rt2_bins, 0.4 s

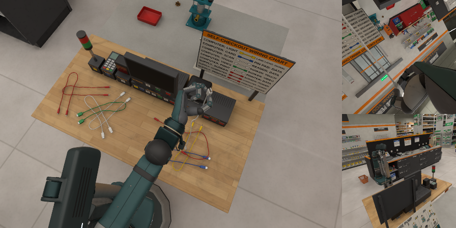R 182 582 1517, 70 68 20, -70 72 1, 5, tips 17 31 108, 19 57 109, 6 45 62. Base. Camera 189 276 2088, -14 32 -94, 91 40 0

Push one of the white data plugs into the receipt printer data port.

0 128 128 128 128 128 128 255 128 128 128 128 128 128 128 128 128 128 128 128
